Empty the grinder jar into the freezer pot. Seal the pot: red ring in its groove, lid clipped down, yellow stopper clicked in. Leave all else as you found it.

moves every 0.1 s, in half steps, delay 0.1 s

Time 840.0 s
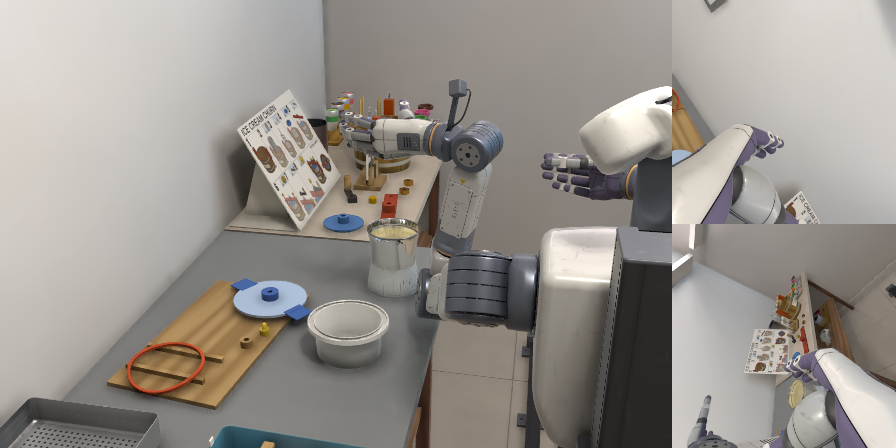C523 R591609572404492526522530593096t515488623i521606624m504606625r487607622l472604602e698649552 L515592598465488593593487533096t515512623i521394624m504394625r487393622l472396602e546676576

hold
R500496500 L500496500
R500486500e500486500 L500486500e500486500
R500472500e500472500 L500472500e501472498
R500460500e500460500 L501460498e501460498
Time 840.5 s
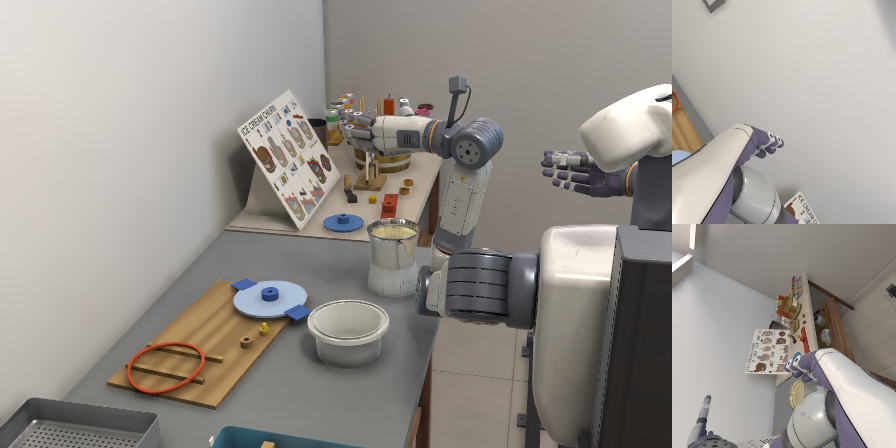C523 R591607572404492526522530593096t515488623i521606624m504606625r487607622l472604602e698648552 L515590598465488593593487533096t515512623i521394624m504394625r487393622l472396602e546675577

R501450498e499452502 L501450498e501450502
R500444500e499446504 L500444500e502442507
R500448500e499448502 L499448502e501448504
R500456500e500456500 L500456500e500456500
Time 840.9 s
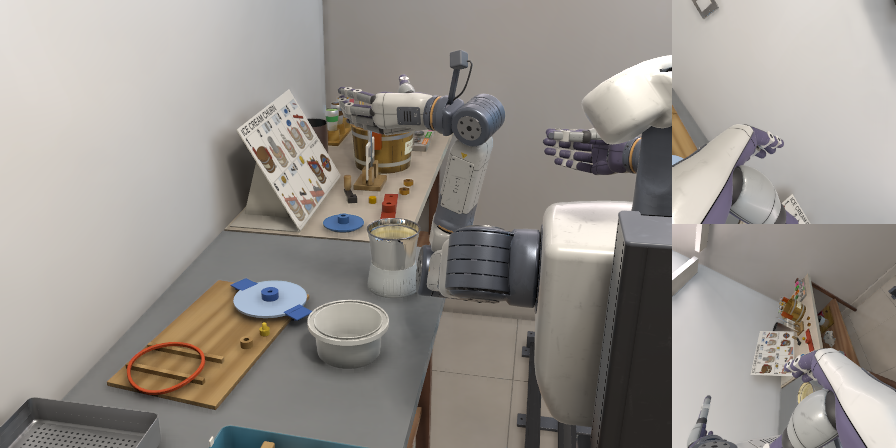C523 R591596572404492526522530593096t515488623i521606624m504606625r487607622l472604602e698638552 L515579598465488593593487533096t515512623i521394624m504394625r487393622l472396602e546665577

R500454500e500454500 L500454500e500454500
R500456500e500456500 L500456500e500456500
R500458500e500458500 L500458500e500458500
R500460500e500460500 L500460500e501460498
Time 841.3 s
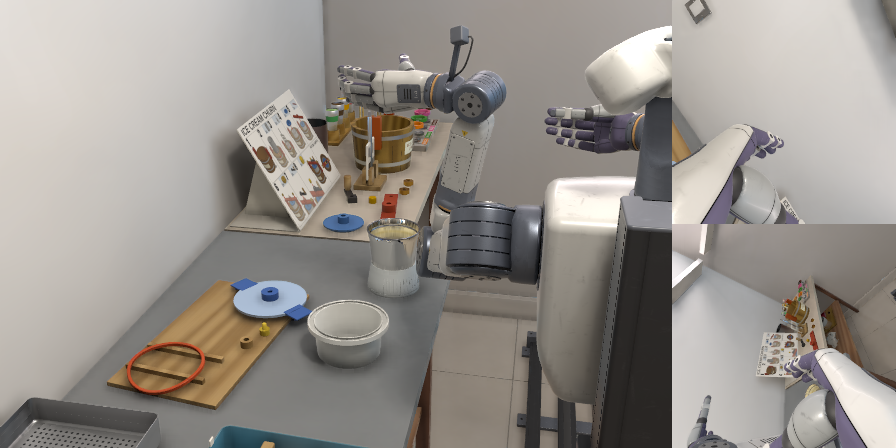C523 R591587572404492526522530593096t515488623i521606624m504606625r487607622l472604602e698629552 L515570598465488593593487533096t515512623i521394624m504394625r487393622l472396602e546655578

R500458500e500458500 L500458500e501458498
R500458500e500456500 L500458500e501458498
R500458500e500458500 L500458500e498458499
R500462500e500460500 L500462500e499462498
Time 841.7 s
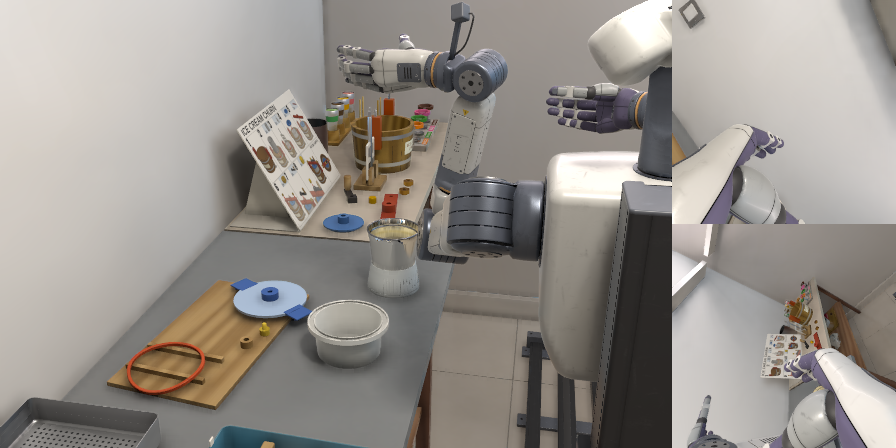C523 R591578572404492526522530593096t515488623i521606624m504606625r487607622l472604602e698620552 L515561598465488593593487533096t515512623i521394624m504394625r487393622l472396602e546646577

R500470500e501468496 L500470500e498470493
R500484500e501482496 L500484500e498484493
hold
hold
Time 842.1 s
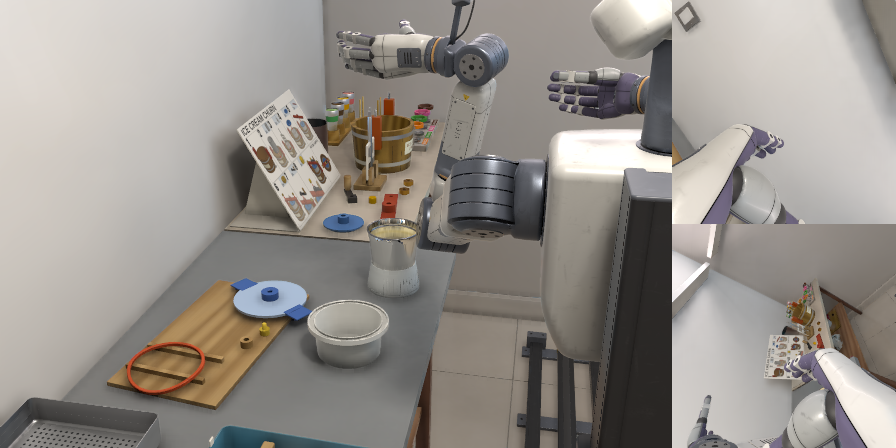C523 R591573572404492526522530593096t515488623i521606624m504606625r487607622l472604602e698613552 L515556598465488593593487533096t515512623i521394624m504394625r487393622l472396602e546640576

hold
hold
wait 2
B501500503
B502500508
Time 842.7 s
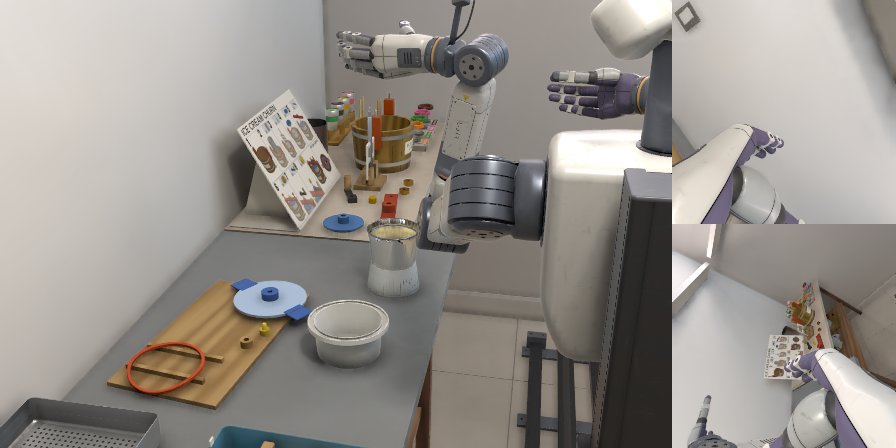C523 R591573572404492526522530593096t515488623i521606624m504606625r487607622l472604602e698613552 L515556598465488593593487533096t515512623i521394624m504394625r487393622l472396602e546640576

B504500514
B505500519
B507500525
B508499530
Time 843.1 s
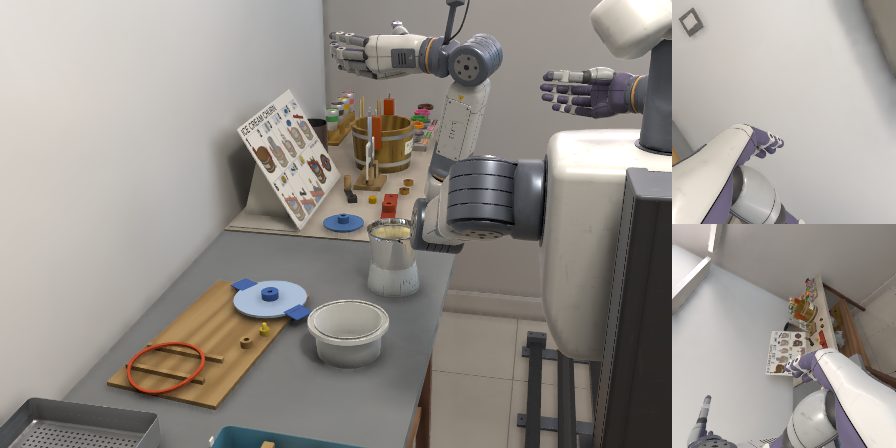C523 R588573573403492522519530594096t515488623i521606624m504606625r487607622l472604602e695613557 L511556596462488592592487536096t515512623i521394624m504394625r487393622l472396602e542640576

B510499535
B512499540
B514498545
B516498549
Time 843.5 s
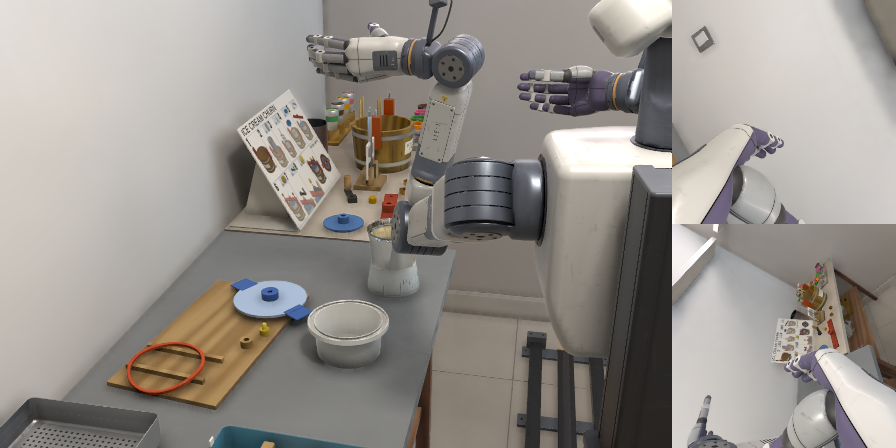C523 R579573575401492512509530595096t515488623i521606624m504606625r487607622l472604602e688613570 L500556590453488587588487546096t515512623i521394624m504394625r487393622l472396602e533640573

B518497554
B520495558
B523494562
B525492566
